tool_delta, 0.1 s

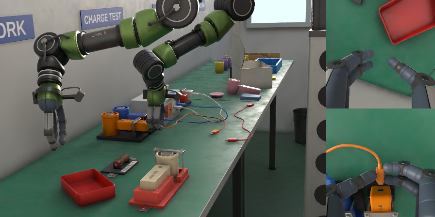R -35 422 1407, -1 100 0, -28 0 -96, 9, tips 0 -14 129, 12 13 130, -12 12 130. L -291 347 1086, 1 100 0, -1 0 -100, 24, tips 0 21 146, 12 -20 146, -12 -21 147. Base. Camera 1263, -1 24 97, 100 5 0

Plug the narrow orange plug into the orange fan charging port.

R495500498503499501491t500503498i500497499m500497499 L500500500500500500501t500499500i500500501m500500500
